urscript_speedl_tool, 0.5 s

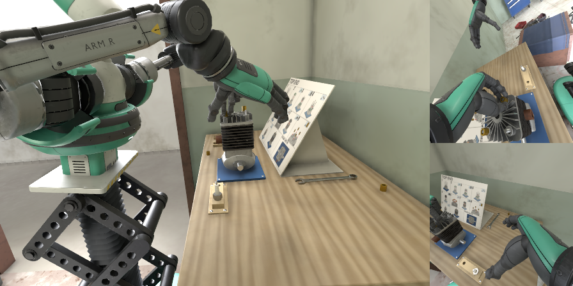R 50 96 474, -7 82 57, 99 0 14, 96, tips 15 -17 120, 21 111 121, 4 111 122, -13 112 119, -28 109 99. L 20 137 745, 0 100 0, -27 0 96, 9, tips 14 -33 125, 24 -57 125, 6 -57 125, -10 -40 66, -21 -39 60. Base. Camera 347, -3 30 95, 100 9 0

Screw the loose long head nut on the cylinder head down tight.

speedl(in_tool([0.000, 0.000, 0.000, 0.00, 0.00, 0.00]), a=5) # right
rq_move(0) # right
set_thumb([0.000, 0.000, 0.000]) # right
set_index([0.000, 0.000, 0.000]) # right
set_middle([0.000, 0.000, 0.000]) # right
set_ring([0.000, 0.000, 0.000]) # right
set_little([0.000, 0.000, 0.000]) # right
speedl(in_tool([0.001, 0.000, 0.000, 0.00, 0.00, 0.87]), a=5) # left
rq_move(255) # left
set_thumb([0.006, -0.047, -0.023]) # left
set_index([-0.005, 0.022, -0.010]) # left
set_middle([-0.002, 0.020, -0.011]) # left
set_ring([0.000, 0.000, -0.008]) # left
set_little([0.002, -0.001, -0.008]) # left
set_base([0.000, 0.000, 0.000])
